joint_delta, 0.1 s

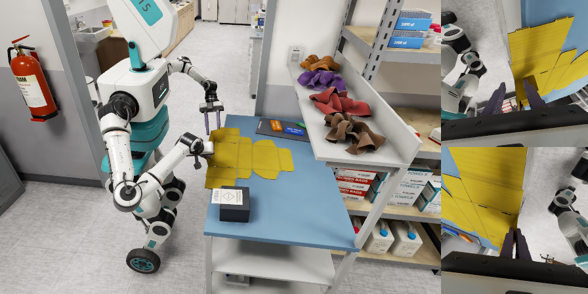R joints 33 53 -50 132 -110 61 -32, 356 -56 863, 16 65 -75, -98 0 -21, 7. L joints 28 77 -47 130 -88 49 -54, 351 163 858, 16 -63 -76, 98 1 20, 49. Torso joints 336. Base. Camera 521 -1021 1621, -9 81 -58, 99 12 2

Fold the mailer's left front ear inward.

R505497498498505507496499 L530436484504435529570488 T499 B500500500
